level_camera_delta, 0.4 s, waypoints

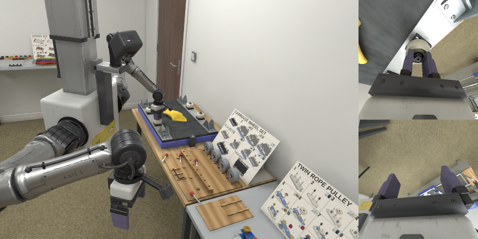R -91 495 458, 0 100 0, -23 0 -97, 94. L -96 808 1568, 0 100 0, -63 0 -78, 23. Base. Camera 932, 3 46 89, 100 -7 0

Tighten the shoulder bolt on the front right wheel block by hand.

L500500500500500500477 B500500500
